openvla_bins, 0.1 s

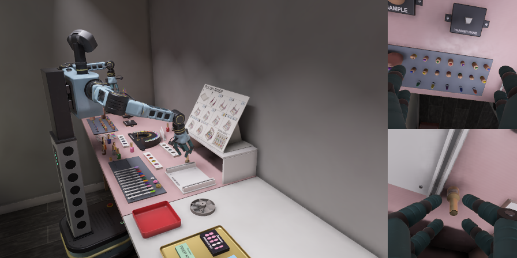R -49 127 1472, 17 84 51, -78 -20 59, 25, tips 19 -20 131, 19 20 131, -19 20 131, -19 -20 131. L -630 -277 2125, 1 94 33, 58 27 -77, 112, tips 19 66 131, 19 -66 131, -19 -66 131, -19 66 131. Base. Camera 1458, -1 -94 -33

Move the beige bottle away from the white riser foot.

129 134 131 128 125 127 57 128 128 128 128 128 128 128 128 128 128 128 128 128 128 128 128 128 128 255 128 128 128 128 128 128 128 128 128 128 128 128 128 128 128
